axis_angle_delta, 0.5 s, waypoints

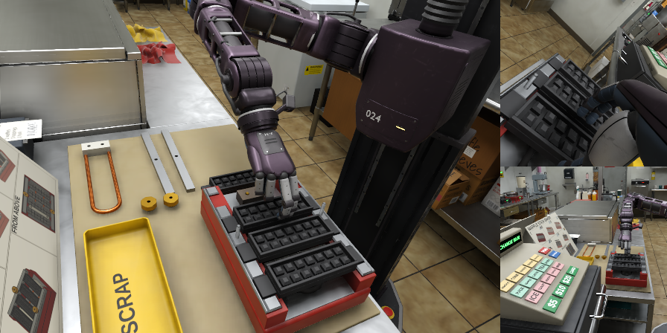R 447 -22 113, 5 13 -99, 35 92 14, 52, tips 13 7 104, 20 72 105, 5 72 105, -8 34 56, -18 33 50. Base. Camera 797 207 484, -62 -51 -60, -70 71 11

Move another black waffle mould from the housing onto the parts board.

position: 0.0 -0.1 -1.8; rotation: -0.64 0.73 -0.23 0.1; gripper: 5.1; thumb: 0.0 0.0 0.0; index: 0.0 0.0 0.0; middle: 0.0 0.0 0.0; ring: 0.0 0.0 0.0; little: 0.0 0.0 0.0
base: 0.0 0.0 0.0
